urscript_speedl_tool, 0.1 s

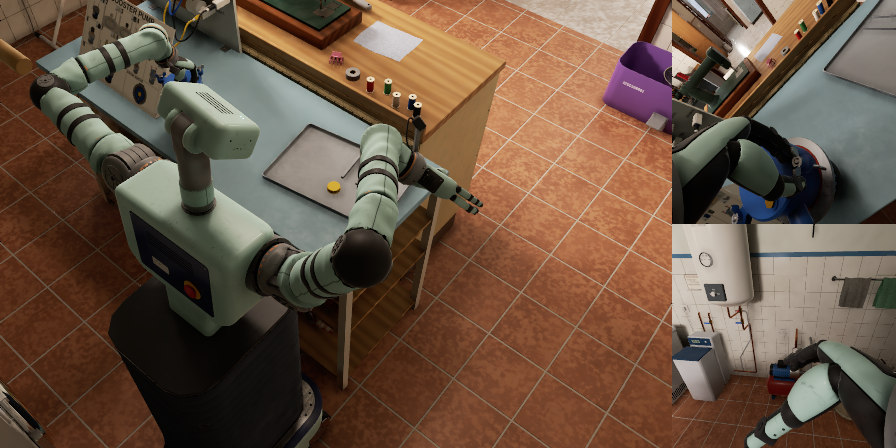R 258 958 839, 58 71 40, 59 -2 -81, 81, tips 13 -10 103, 18 89 104, 3 90 105. L -413 1192 1421, -11 98 -15, -58 -18 -79, 25, tips 13 -20 105, 20 -57 105, 6 -58 105. Base. Camera 1438, 1 79 62, 100 -1 0

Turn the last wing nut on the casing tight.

speedl(in_tool([0.000, 0.000, 0.000, 0.00, 0.00, 0.00]), a=5) # right
rq_move(0) # right
set_thumb([0.000, 0.000, 0.000]) # right
set_index([0.000, 0.000, 0.000]) # right
set_middle([0.000, 0.000, 0.000]) # right
speedl(in_tool([0.007, 0.001, 0.002, -0.02, -0.40, 2.20]), a=5) # left
rq_move(175) # left
set_thumb([0.000, 0.000, 0.000]) # left
set_index([0.000, 0.000, 0.000]) # left
set_middle([0.000, 0.000, 0.000]) # left
set_base([0.000, 0.000, 0.00])
